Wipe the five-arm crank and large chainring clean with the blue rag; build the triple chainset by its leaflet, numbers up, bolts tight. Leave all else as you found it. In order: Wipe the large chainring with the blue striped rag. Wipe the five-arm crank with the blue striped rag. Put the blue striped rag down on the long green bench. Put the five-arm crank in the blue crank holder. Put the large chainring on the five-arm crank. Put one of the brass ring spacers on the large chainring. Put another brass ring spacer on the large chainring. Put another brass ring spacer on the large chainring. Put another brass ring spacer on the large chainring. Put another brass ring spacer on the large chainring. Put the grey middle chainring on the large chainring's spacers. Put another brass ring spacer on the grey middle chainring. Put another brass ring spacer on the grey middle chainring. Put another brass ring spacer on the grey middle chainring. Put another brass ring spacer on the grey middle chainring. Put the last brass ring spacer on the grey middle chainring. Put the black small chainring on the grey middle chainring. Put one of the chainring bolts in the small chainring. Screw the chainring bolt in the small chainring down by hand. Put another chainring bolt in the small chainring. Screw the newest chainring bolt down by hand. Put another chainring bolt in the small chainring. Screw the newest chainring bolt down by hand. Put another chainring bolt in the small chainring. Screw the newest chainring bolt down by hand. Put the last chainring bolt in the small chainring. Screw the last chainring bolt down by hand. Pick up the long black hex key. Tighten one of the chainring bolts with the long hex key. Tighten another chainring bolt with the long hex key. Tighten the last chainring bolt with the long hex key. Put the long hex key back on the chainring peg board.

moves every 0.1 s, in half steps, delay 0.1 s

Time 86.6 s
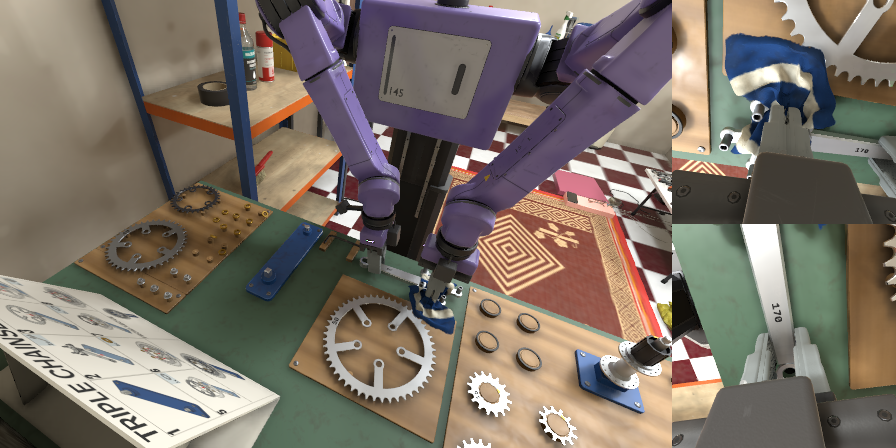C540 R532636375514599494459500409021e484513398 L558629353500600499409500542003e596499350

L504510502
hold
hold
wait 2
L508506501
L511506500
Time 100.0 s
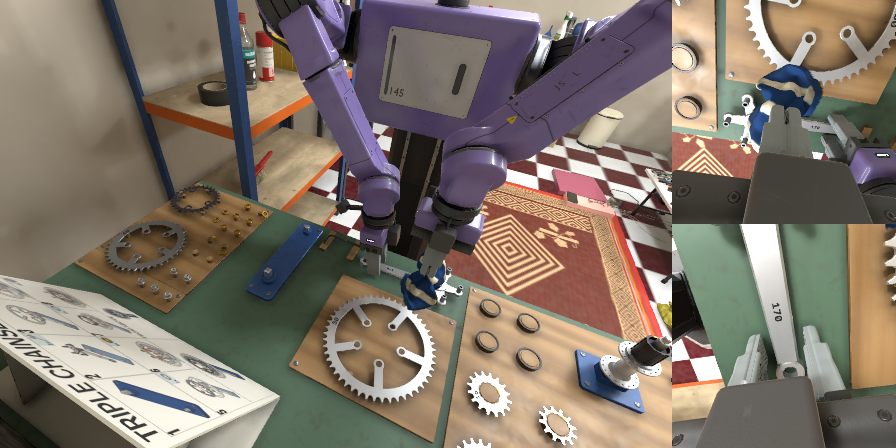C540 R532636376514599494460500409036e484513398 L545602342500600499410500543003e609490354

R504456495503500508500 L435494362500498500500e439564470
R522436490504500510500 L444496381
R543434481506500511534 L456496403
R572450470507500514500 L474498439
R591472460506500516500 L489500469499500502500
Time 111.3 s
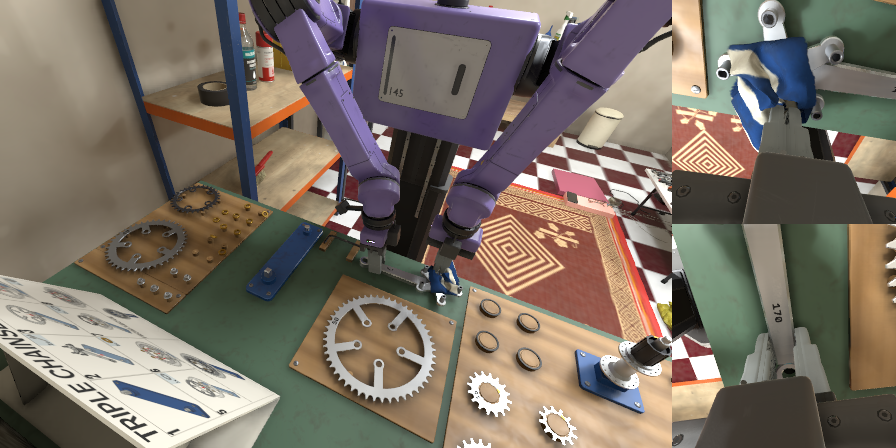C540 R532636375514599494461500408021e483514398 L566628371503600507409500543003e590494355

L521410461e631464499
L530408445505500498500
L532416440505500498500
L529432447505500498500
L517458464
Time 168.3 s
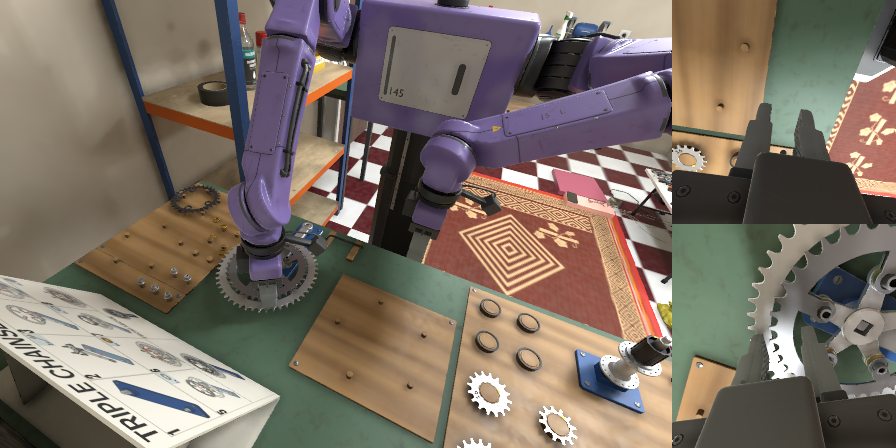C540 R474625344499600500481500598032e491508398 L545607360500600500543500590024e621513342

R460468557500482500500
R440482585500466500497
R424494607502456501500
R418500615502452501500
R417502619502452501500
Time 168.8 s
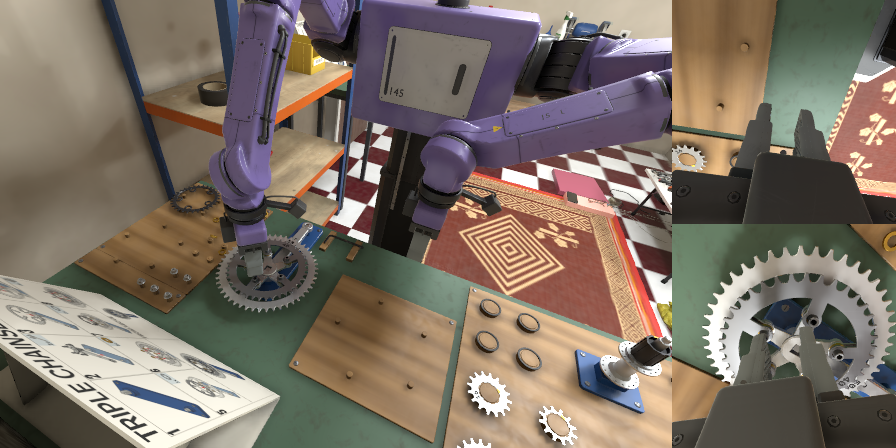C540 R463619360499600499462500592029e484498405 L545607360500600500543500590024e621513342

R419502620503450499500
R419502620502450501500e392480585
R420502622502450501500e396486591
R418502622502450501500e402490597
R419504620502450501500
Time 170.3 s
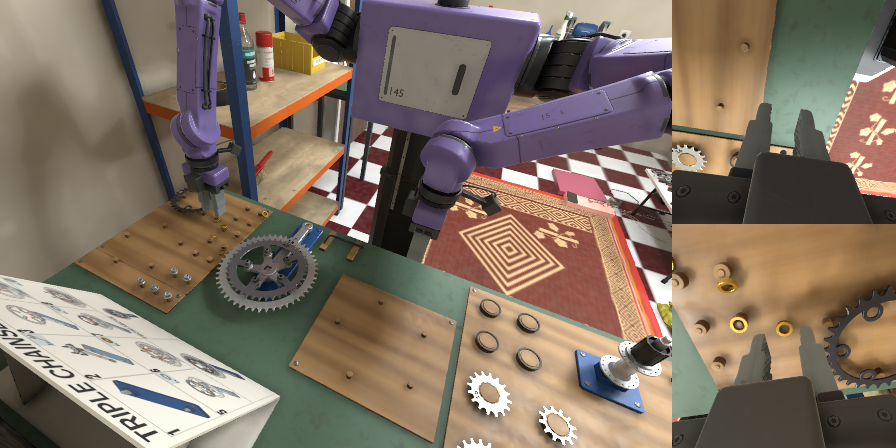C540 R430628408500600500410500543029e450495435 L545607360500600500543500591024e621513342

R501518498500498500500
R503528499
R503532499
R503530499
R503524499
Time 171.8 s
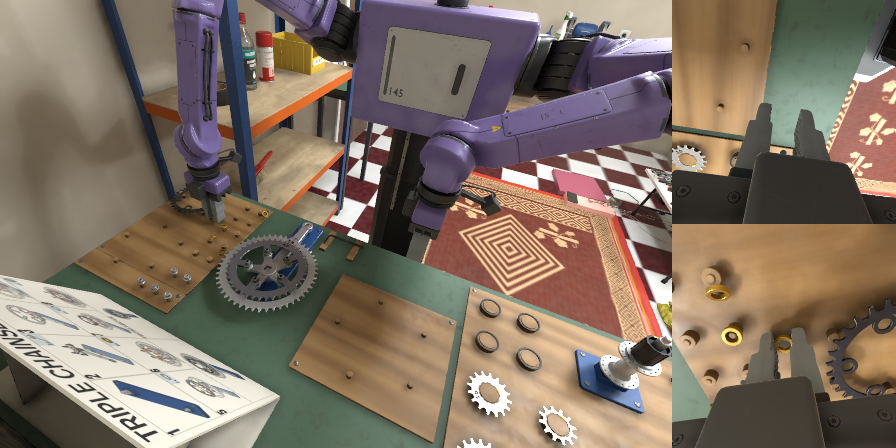C540 R430633408500600500409500542016e448499432 L545607360500600500543500591024e621513342

R545418467500500500500
R579440438
R607470413
R623492400
R627500395
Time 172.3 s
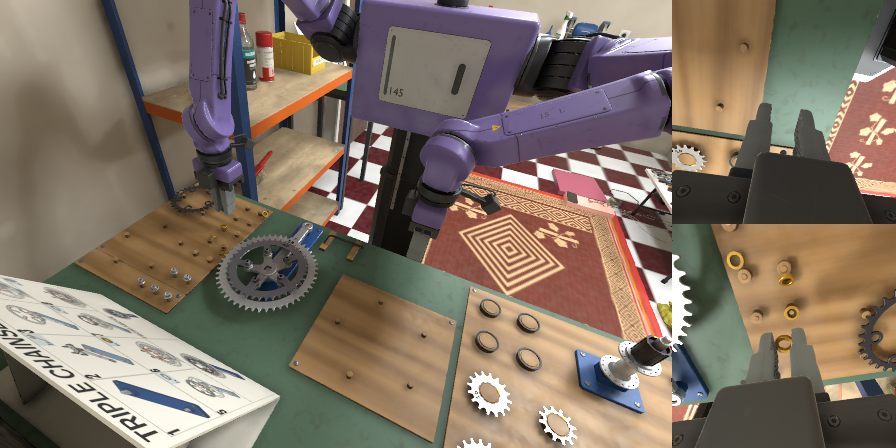C540 R443620398499600500409499542016e459488430 L545607360500600500543500591024e621513342

R629500396e552512439
R626500399
R622500402
R613502409
R594506423
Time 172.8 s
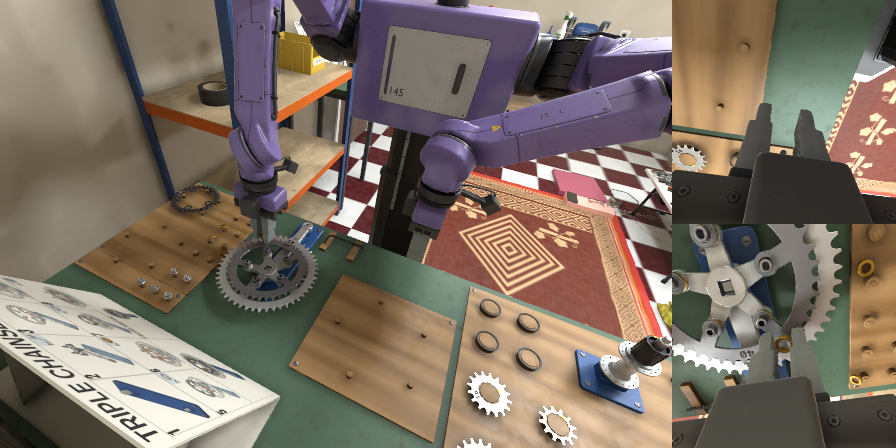C540 R469619376499600500409499542016e476489414 L545607360500600500543500590024e621513342

R570508443
R539506469
hold
hold
hold
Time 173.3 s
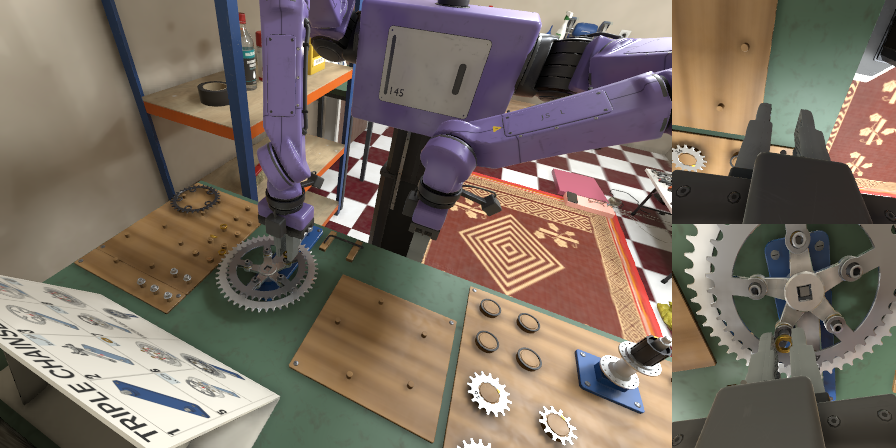C540 R481620367500600500409500542016e485493408 L545607360500600500543500590024e621513342

hold
R502508496
R502516496
R502522496
R502520496
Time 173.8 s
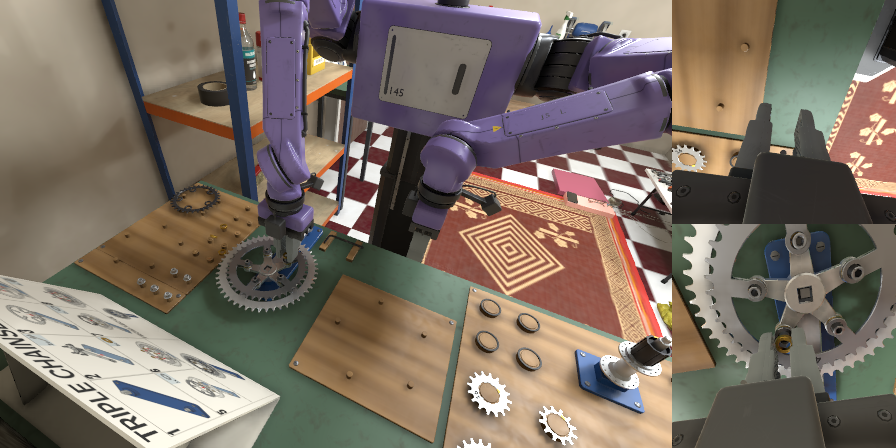C540 R481622367500600500409500542016e484493407 L545607360500600500543500590024e621513342

R502514496
R501508498500500500510
R503504499
hold
hold
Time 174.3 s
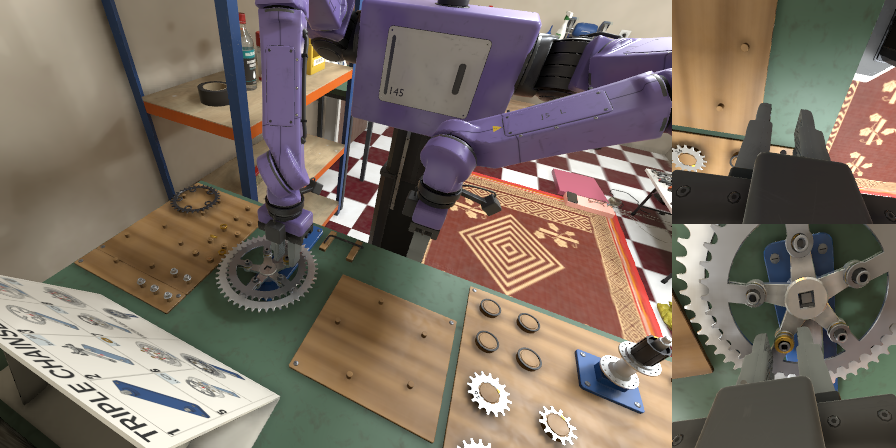C540 R480624367500600500409500542026e484495406 L545607360500600500543500590024e621513342

R500498500
R490486509
R474474520
R446474540
R420484560500500500503
R398496576
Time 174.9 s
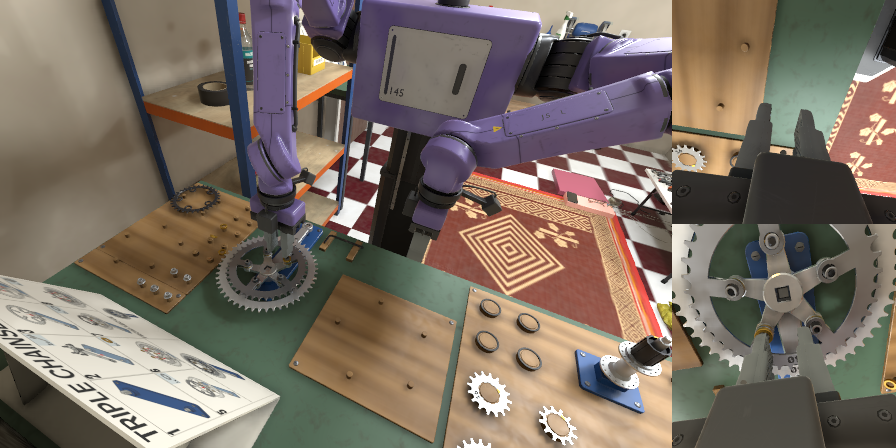C540 R475620371500600500409500542026e482492409 L545607360499600500543500590024e621513342

R389500583
R384502588500502500500
R384502588
R387506587
R396516582e410522579
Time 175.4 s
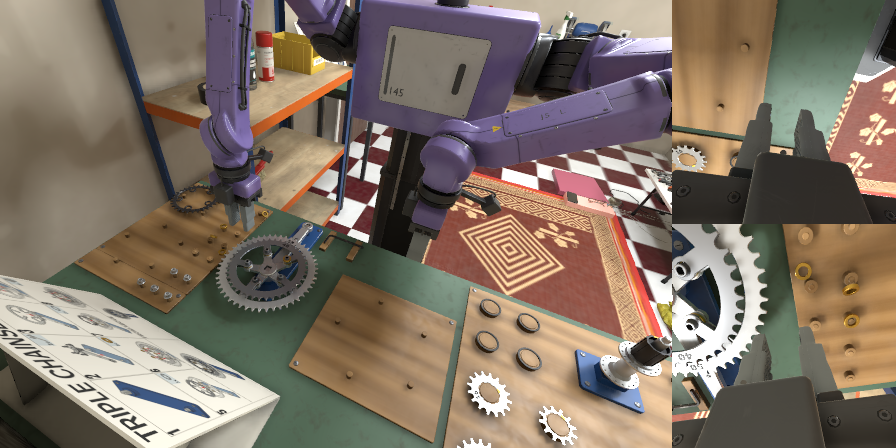C540 R450620389500600499410501543029e466489422 L545607360500600500543500590024e621513342

R422538560e422540550
R455558535e440552518
R482550512e461546501
R497528501
hold
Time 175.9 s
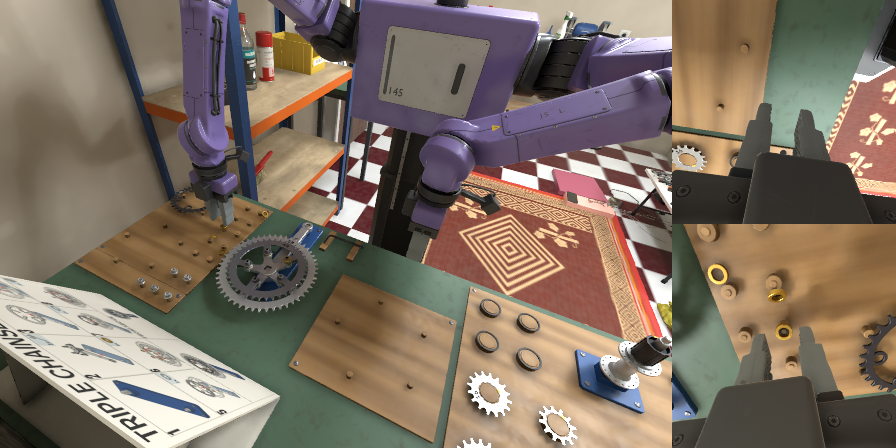C540 R437628400501600500410501543029e454495428 L545607360500600500543500590024e621513342

hold
hold
R503512499
R503524499
R503530499
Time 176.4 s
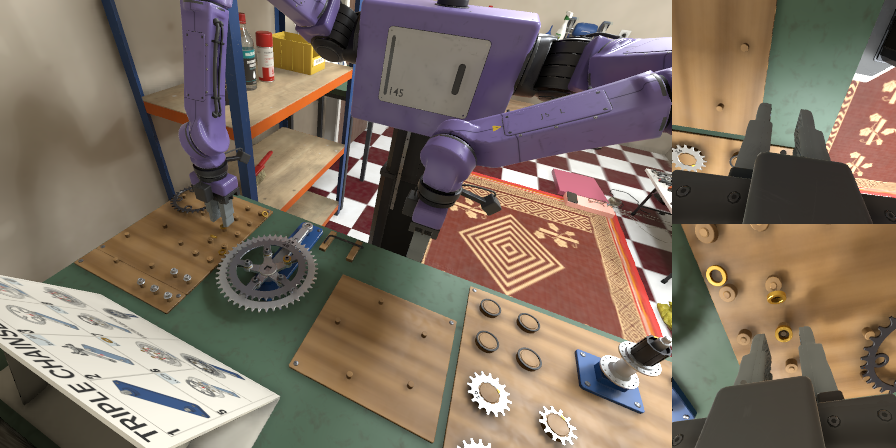C540 R437629400500600500410500543029e454495428 L545607360500600500543500590024e621513342

R503524499
R503514499
R503506499499500502471
hold
hold
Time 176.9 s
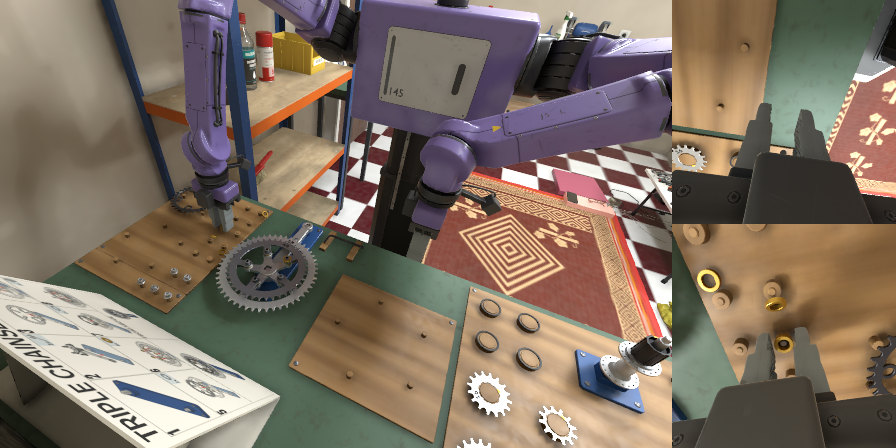C540 R437633400500600500410500543017e453499426 L545607360500600500543500590024e621513342

hold
R503498499
R503480499
R504458495
R516434483
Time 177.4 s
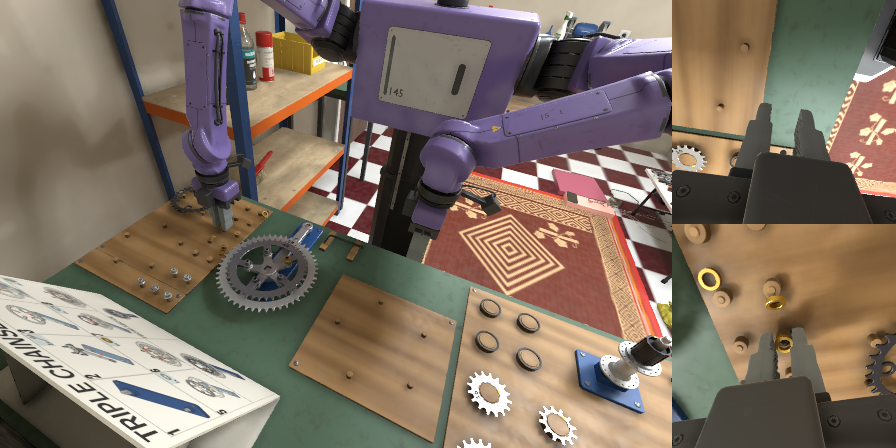C540 R437631400499600500410500543016e454498426 L545607360500600500543500590024e621513342

R533428468
R559444438
R583470412
R600490393
R605500386
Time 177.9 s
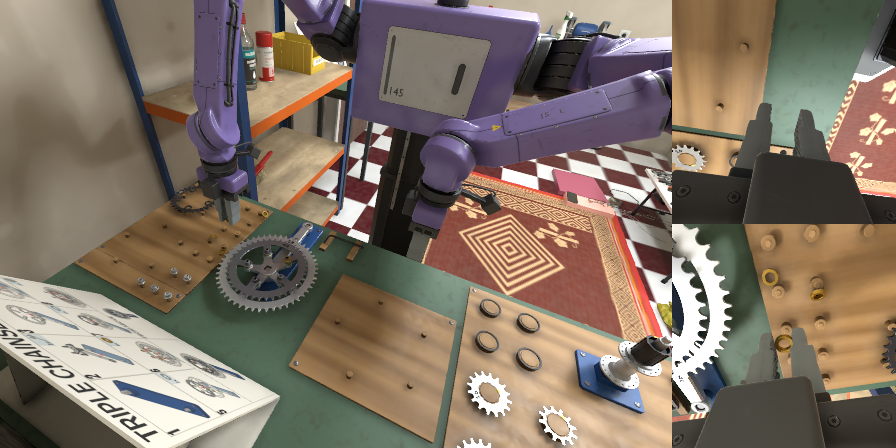C540 R447620389499600500410499543016e462489425 L545607360500600500543500591024e621513342

R607502387
R606502389
R602500393e534530456
R594502401e530532461
R579504416
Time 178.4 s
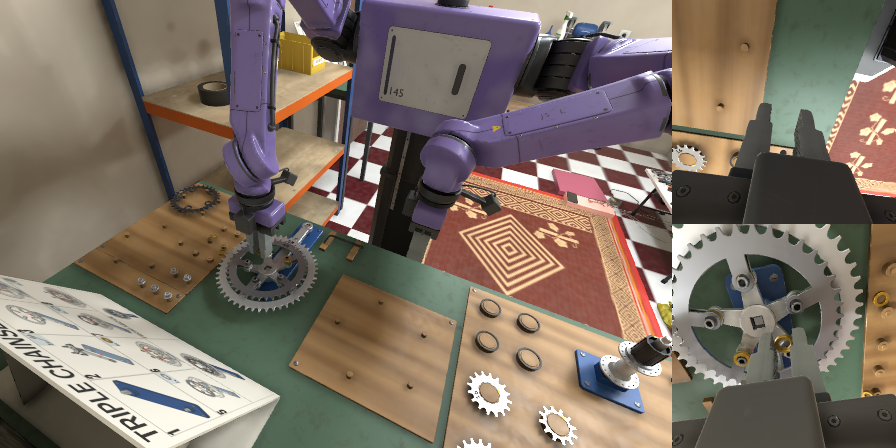C540 R469620365499600500410499543016e477494411 L545607360500600500543500590024e621513342

R561506433
R537506459
R519504482
hold
hold
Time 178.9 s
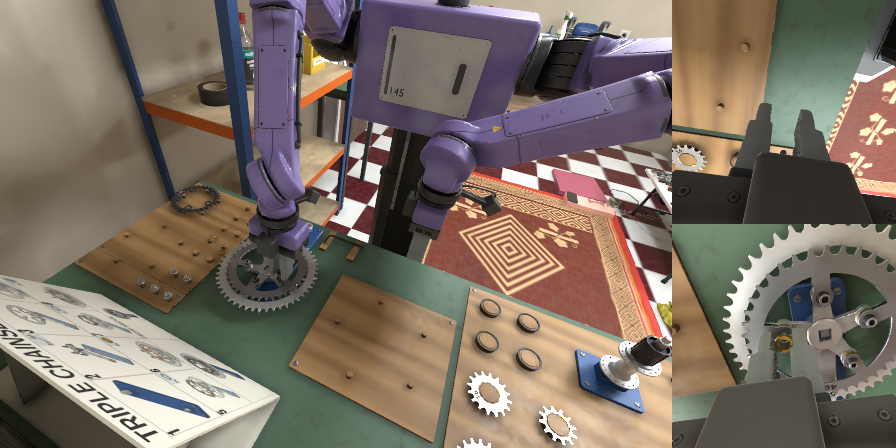C540 R479620355499600500410500543016e483499404 L545607360500600500543500590024e621513342

hold
R501508498
R499516497
R499522497
R501522498
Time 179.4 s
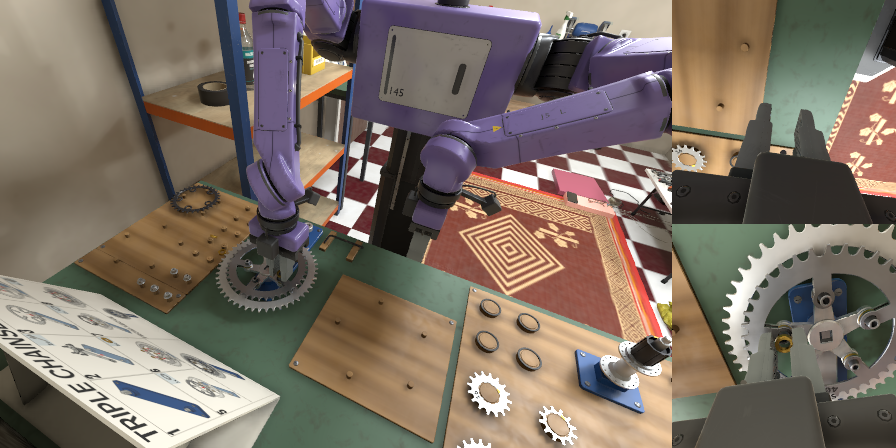C540 R479622355500600500410500543016e483499404 L545607360500600500543500590024e621513342

hold
R503508499500500500510
R501502498500500500509
hold
hold
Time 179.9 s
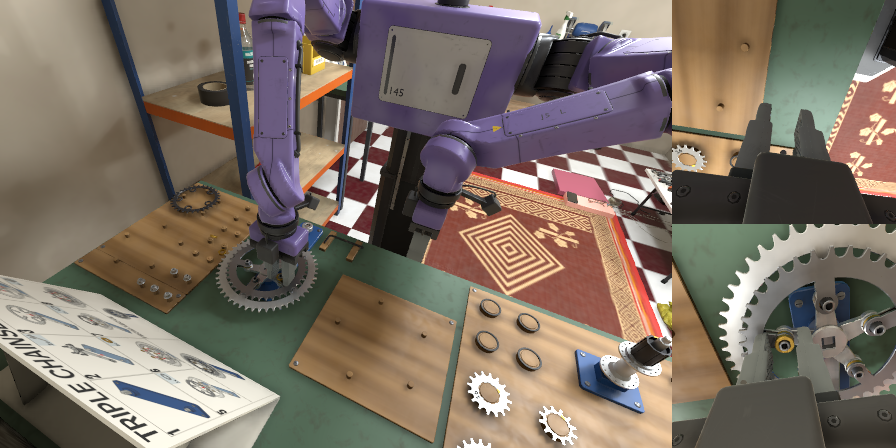C540 R479624354500600500410500543025e483501403 L545607360500600500543500590024e621513342

R499500502
R489488511
R473474523
R442474545
R415484566500500500504
R392496585
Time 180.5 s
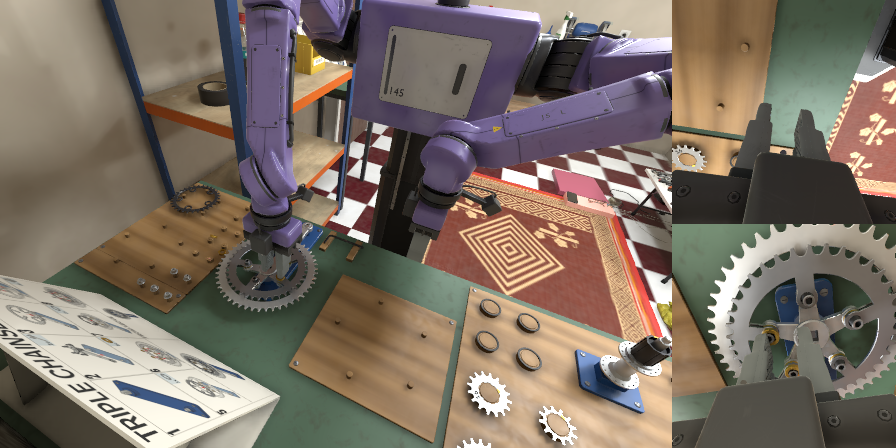C540 R474620358500600499410500543025e480497406 L545607360500600500543500590024e621513342

R382500593
R379502596
R379502596502500501500
R381506595
R389514587e408520583
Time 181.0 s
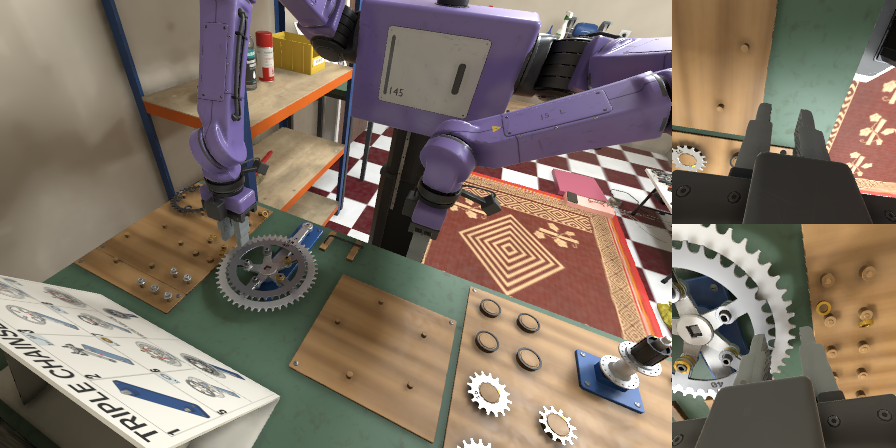C540 R449620377500600499410500543029e465493419 L545607360500600500543500590024e621513342

R417538567e422538556
R450558540e439554526
R480552517502500501500e462548503
Re474532504
hold
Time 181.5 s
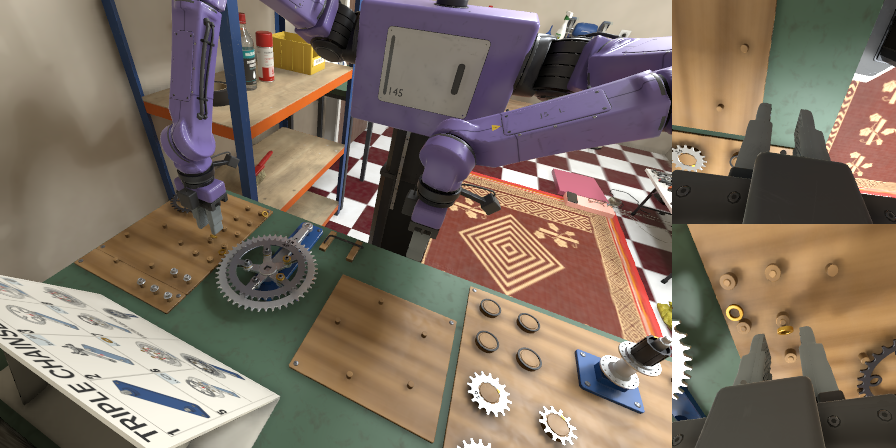C540 R433628391500600500410500543029e452498427 L545607360500600500543500590024e621513342

hold
hold
R505506504
R508512508500502500500
R511516511
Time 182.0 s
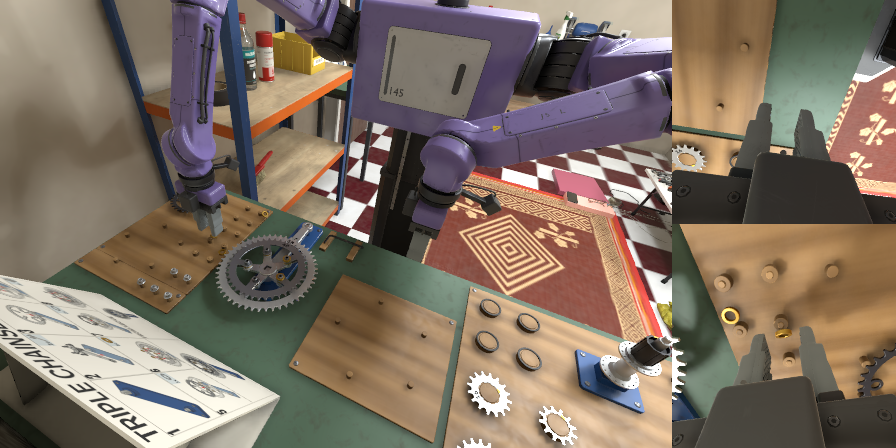C540 R433628391500600500410500543029e452499426 L545607360500600500543500590024e621513342

R511514509
R510516507498502499500
R507520503
R504524502
R503524499
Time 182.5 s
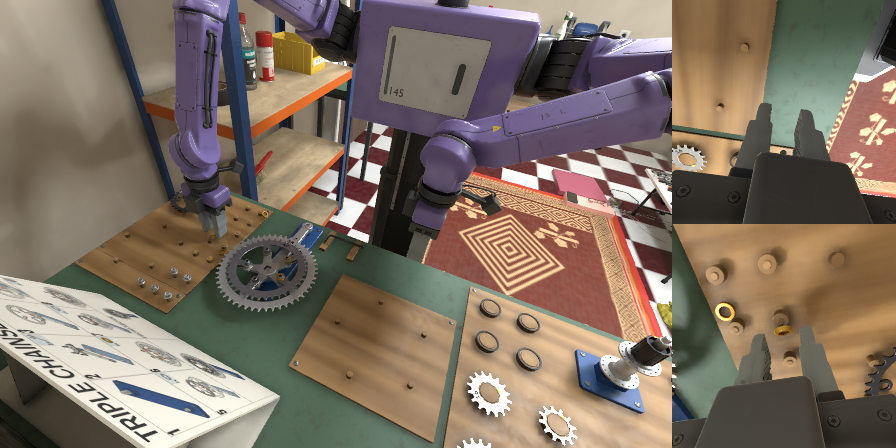C540 R434632393500600500410500544029e452501425 L545607360500600500543500590024e621513342

R503516499
hold
hold
hold
R503500499500500500496
hold
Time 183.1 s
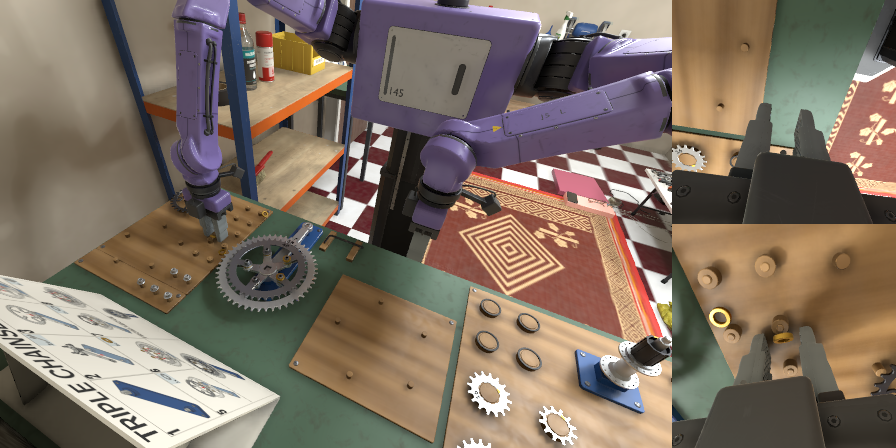C540 R434635393500600500410501544029e452503424 L545607360500600500543500590024e621513342

R503502499500500500496
hold
R503502499499500502496
hold
R503500499500500500496
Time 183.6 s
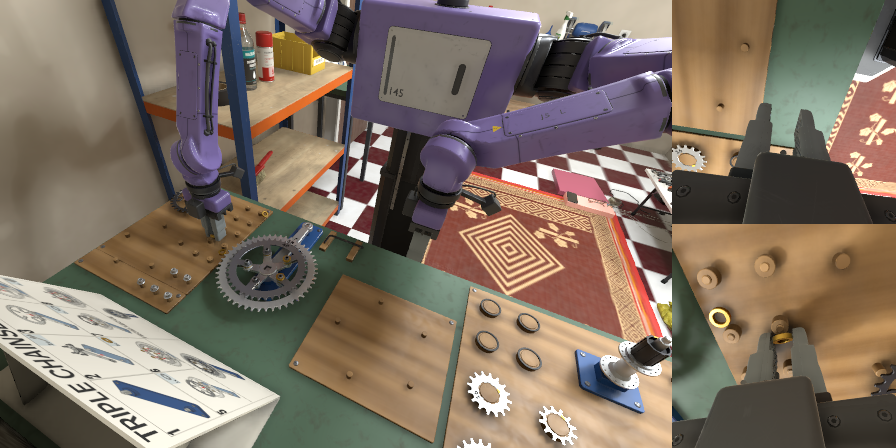C540 R434635393500600499410501544018e452503424 L545607360500600500543500590024e621513342

hold
R503492499500500500496
R503480499500500500505
R495474502
R478478510
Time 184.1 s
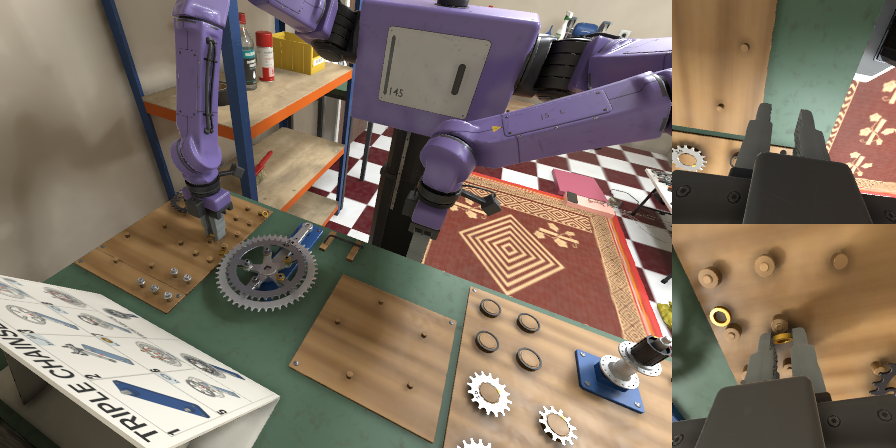C540 R434634393500600499410500544017e452502425 L545607360500600500543500590024e621513342

R464490519502500501500
R454500522
R460510518
R476516510
R494520504
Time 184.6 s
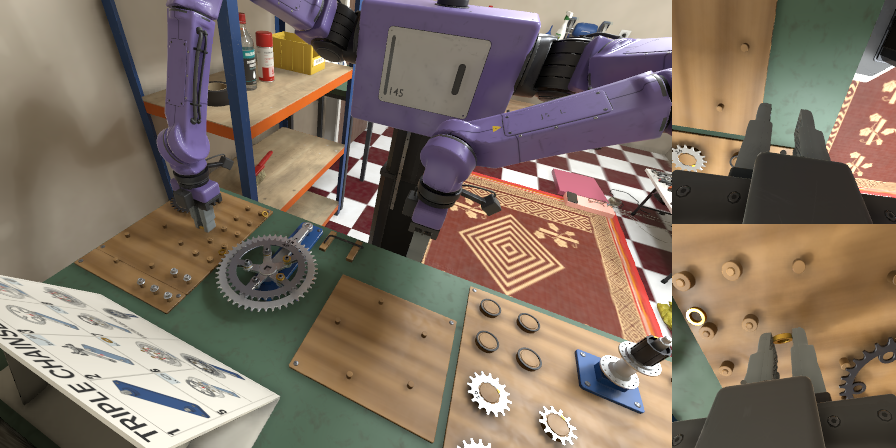C540 R427631397500600500410500544017e448501430 L545607360500600500543500590024e621513342

R503520499
R503516499
hold
R503504499500500500510
hold
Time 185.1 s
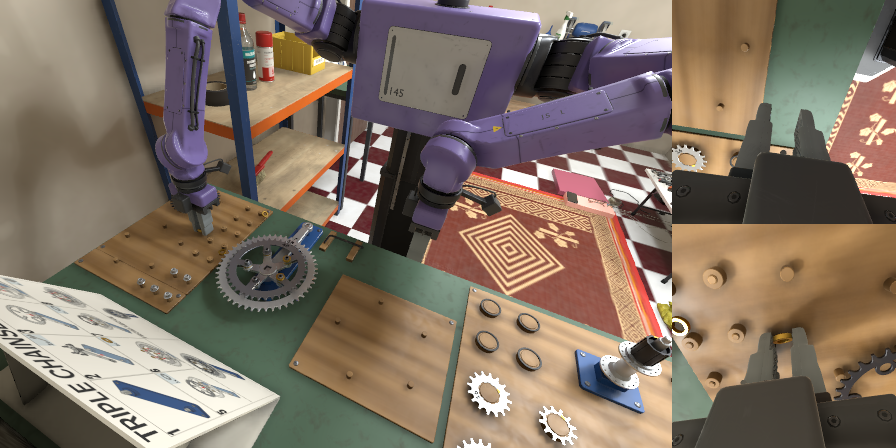C540 R425635397500600500410500544017e447504429 L545607360500600500543500590024e621513342

hold
hold
R503494499
R503482499
R500470496
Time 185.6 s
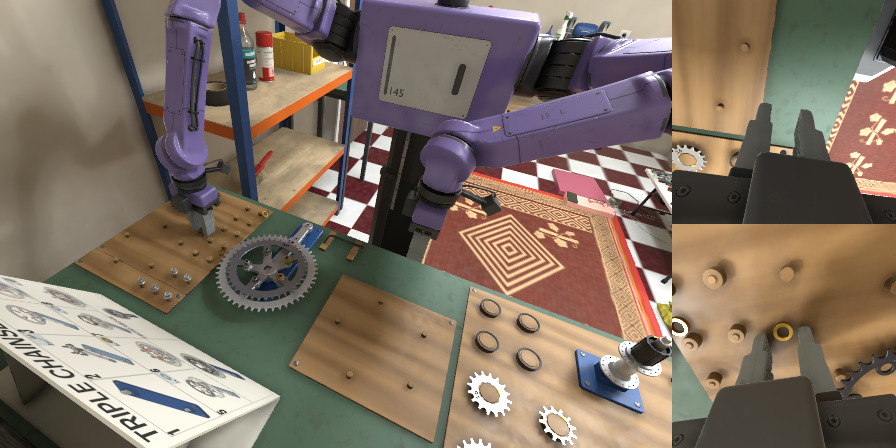C540 R426635397500600500410500544027e447504429 L545607360500600500543500590024e621513342

R498462488500498500500
R496468483
R499480487500498500500
R501494494
hold
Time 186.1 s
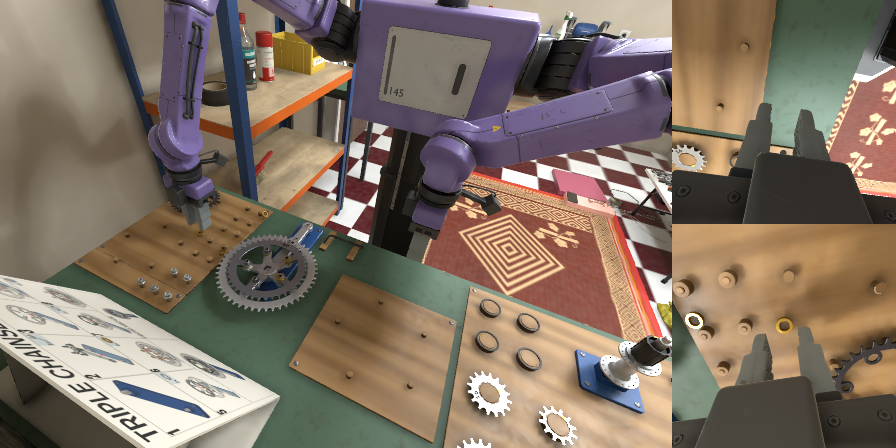C540 R425628395500600500410500544027e448500431 L545607360500600500543500590024e621513342

hold
R501514498500498500503
R500528496
R498536495
R500534496
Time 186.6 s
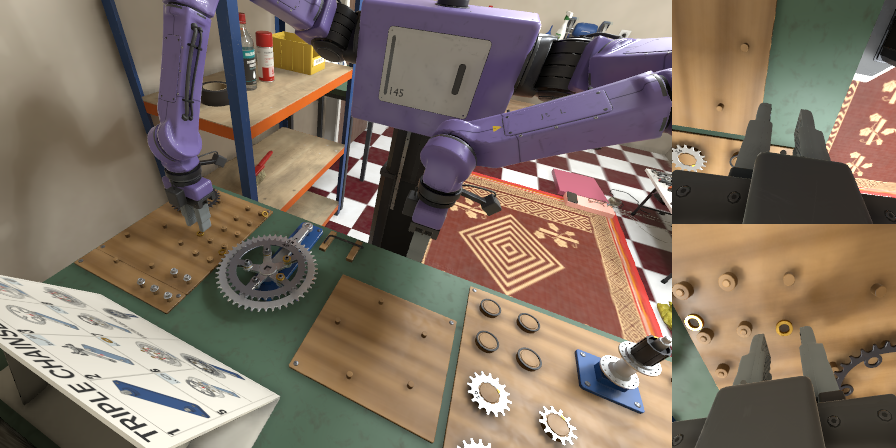C540 R424630395500600500410500543030e448501431 L545607360500600500543500590024e621513342

R501526498
R503520499
R503512499
R503506499499500502470
hold
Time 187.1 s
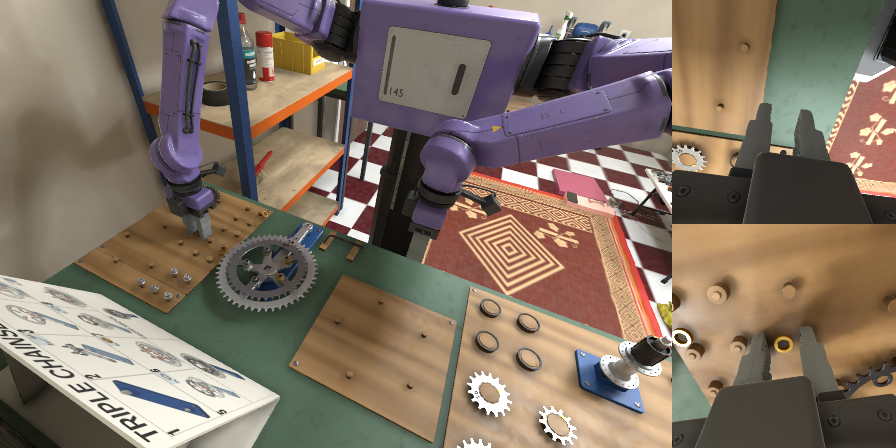C540 R424635395500600500410500543030e447506429 L545607360500600500543500590024e621513342

hold
hold
R503496499
R503478499
R505456498
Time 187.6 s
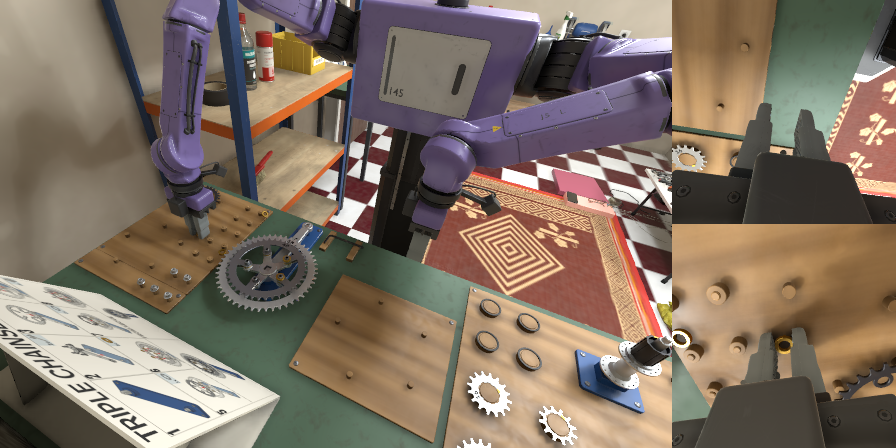C540 R424635395500600500410500543017e447506428 L545607360500600500543500591024e621513342

R513430490
R526418479
R553430447
R582456420
R604484399
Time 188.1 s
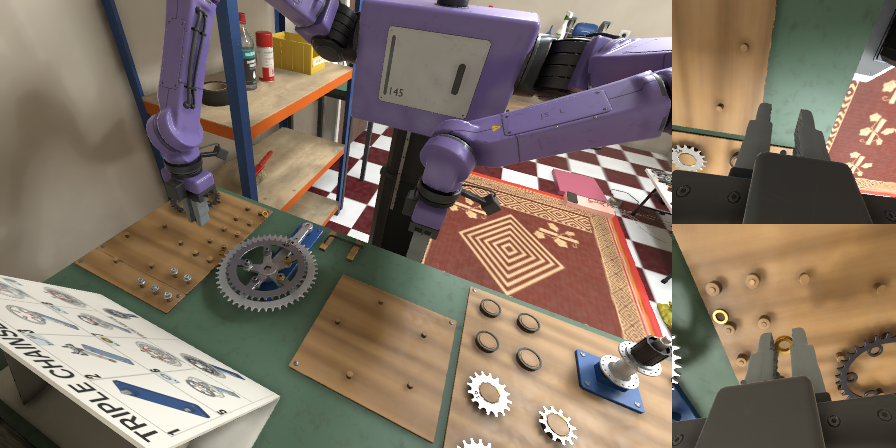C540 R429621390499600499410500543017e452496431 L545607360500600500543500590024e621513342

R610496390e540514441
R612500389
R610500390
R607500398
R600502403
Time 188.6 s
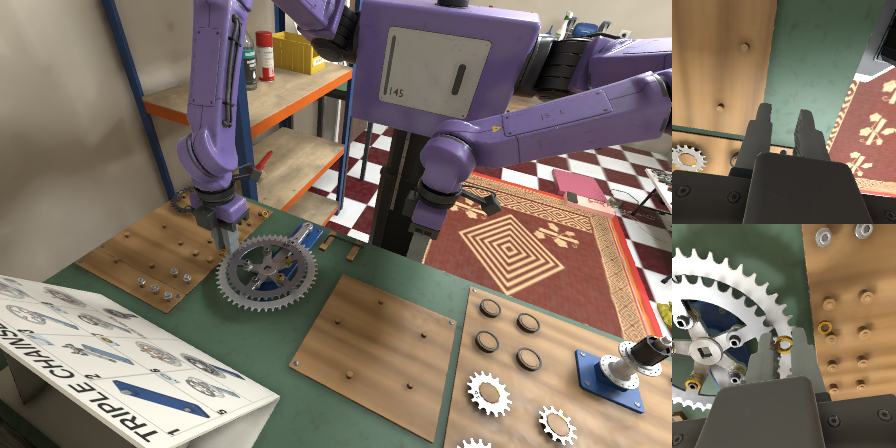C540 R452620367499600500410499543017e465496416 L545607360500600500543500590024e621513342

R585504419
R565508434
R541508461
R519504482
hold
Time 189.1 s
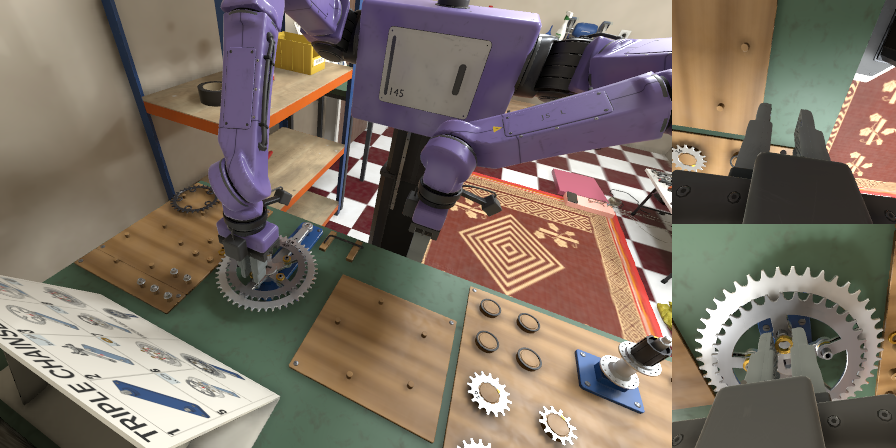C540 R467621352499600500410499543017e476502406 L545607360500600500543500590024e621513342

hold
hold
R501508498
R499514497
R498520499
R499520497
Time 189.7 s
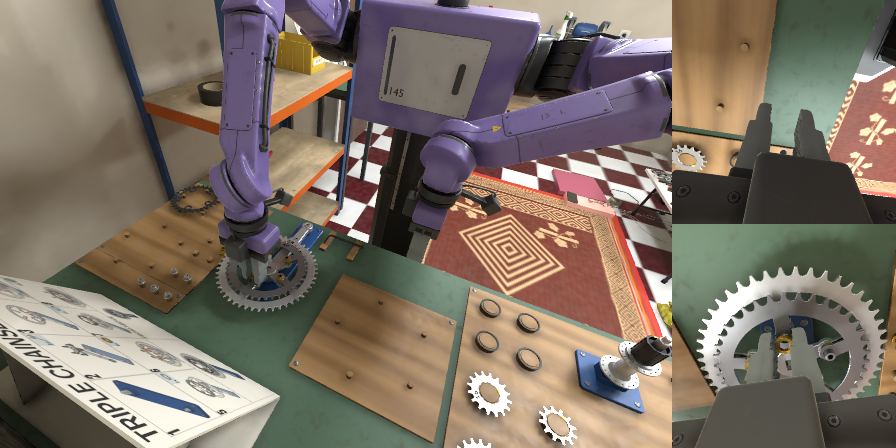C540 R467621352500600500410500543017e476503405 L545607360500600500543500590024e621513342

hold
R503508499500500500510
R503502499500500500508
hold
hold
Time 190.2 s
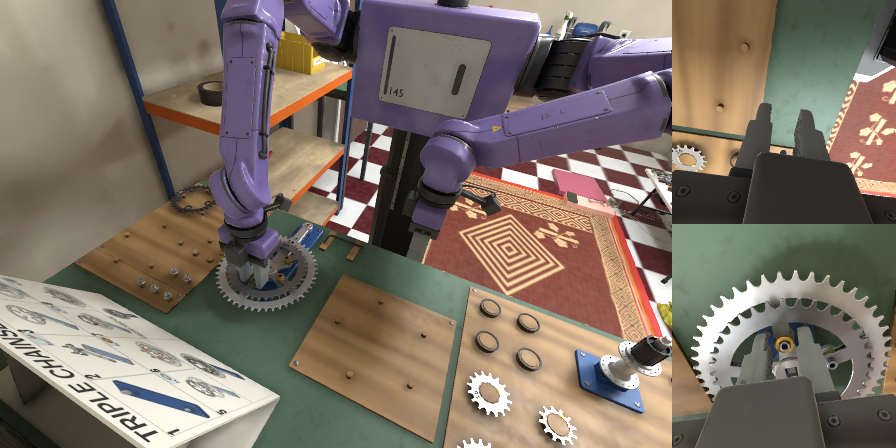C540 R466624352500600500410500543024e476504404 L545607360500600500543500590024e621513342

R500500500
R492486508
R482474521
R460474544
R441484568500502500505
R422496586500504500500
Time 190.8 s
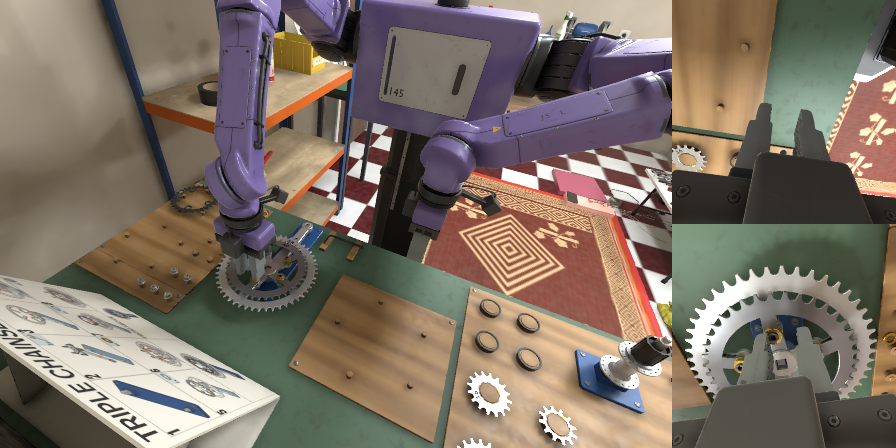C540 R463620355500600500410500543025e474501407 L545607360500600500543500590024e621513342

R414502596500506500500
R413508598
R420518592501504498500e420502566
R444538565501504498500e433524541
R469556537e448544515
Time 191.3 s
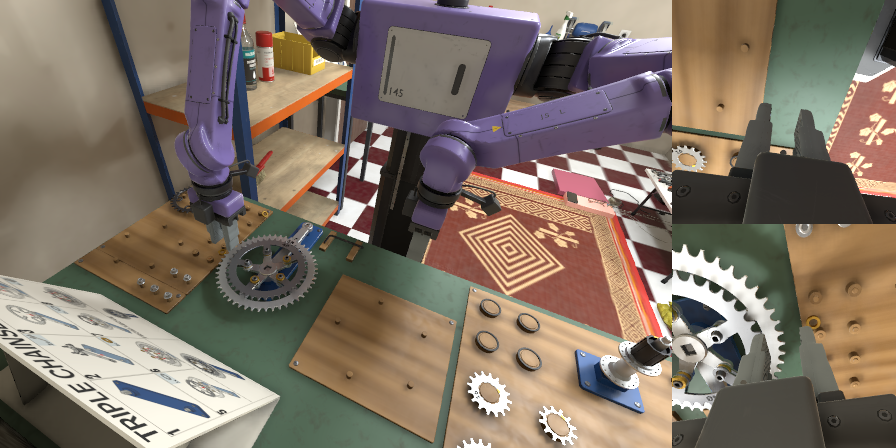C540 R445621375500600499411500545030e463495419 L545607360500600500543500590024e621513342

R490548513502502501500e470540500
R499528502e477526503
hold
R503500499
hold
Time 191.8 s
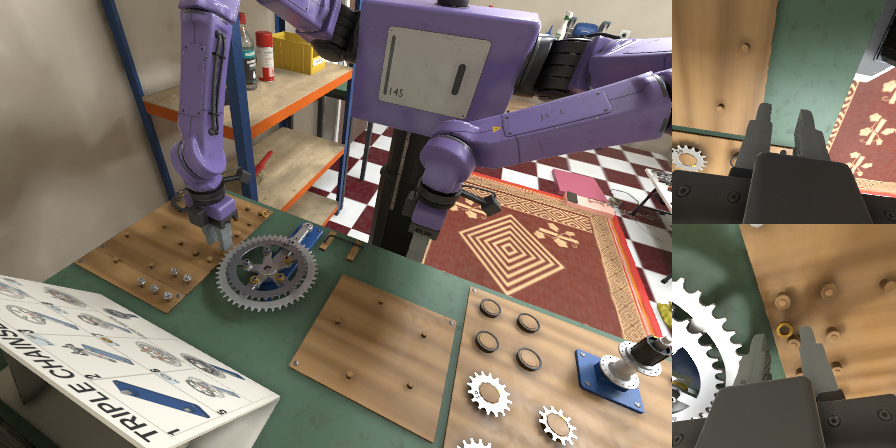C540 R441628380501600500412501547030e458500419 L545607360500600500543500591024e621513342

hold
hold
R501508494499498502500
R499514491499494502500
R499518491499492502500
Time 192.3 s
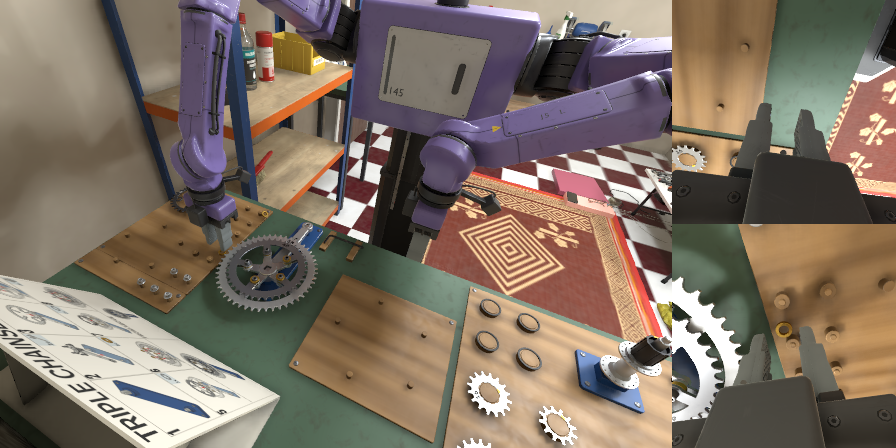C540 R441628380500600500411500547030e458500419 L545607360500600500543500590024e621513342

R499518491
R501520494500496500500
R500524496
R501526498
R503524499
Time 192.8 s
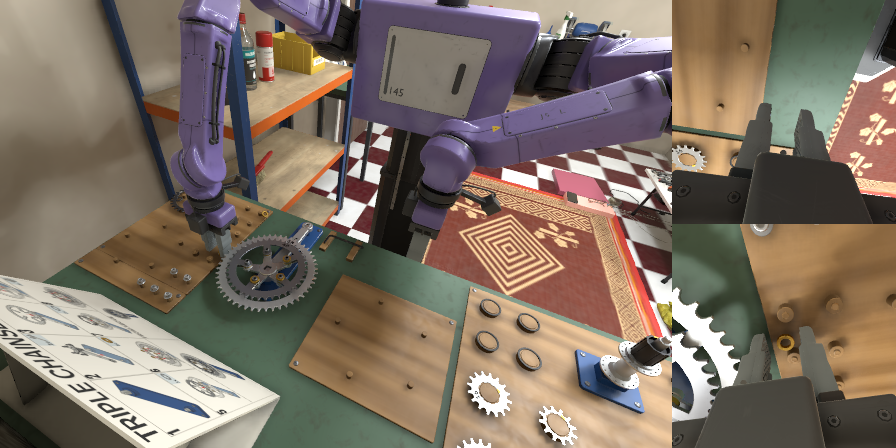C540 R440632378500600500410500543030e457504417 L545607360500600500543500590024e621513342

R503516499
hold
hold
hold
R503502499500500500470
R503502499
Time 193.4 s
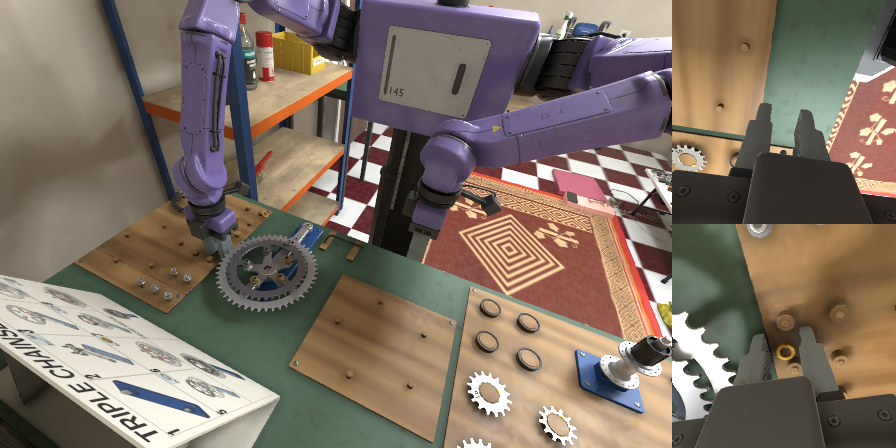C540 R440635378500600500410500543030e457507416 L545607360500600500543500590024e621513342

hold
hold
R503492499
R503474499
R503450497
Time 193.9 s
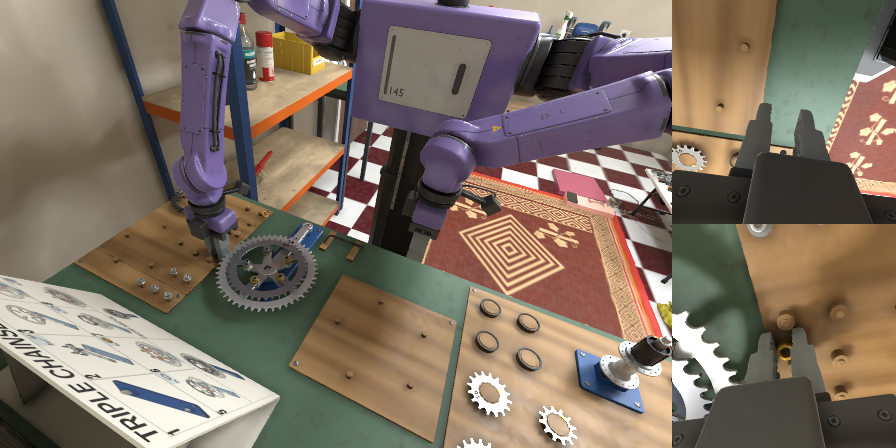C540 R440635378500600500410500543017e457506416 L545607360500600500543500590024e621513342

R507430494
R526428480
R551438457
R574460438
R583480427
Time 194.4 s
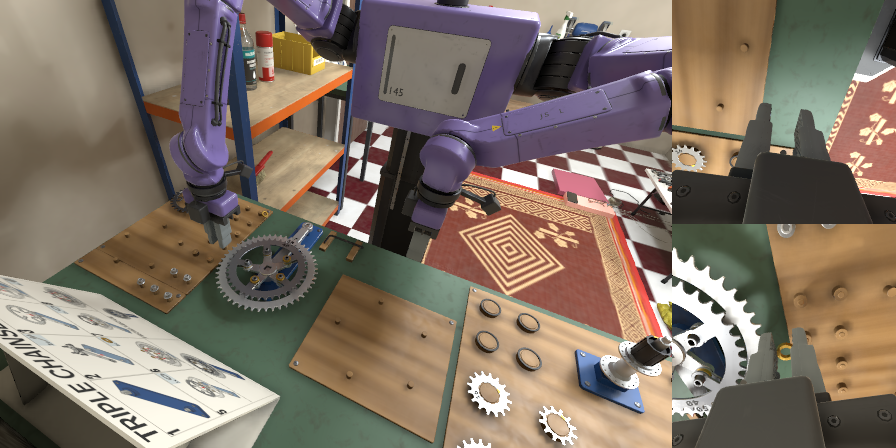C540 R445621374500600499410500543017e461497419 L545607360500600500543500590024e621513342

R579496432
R567504444
R548506459
hold
hold
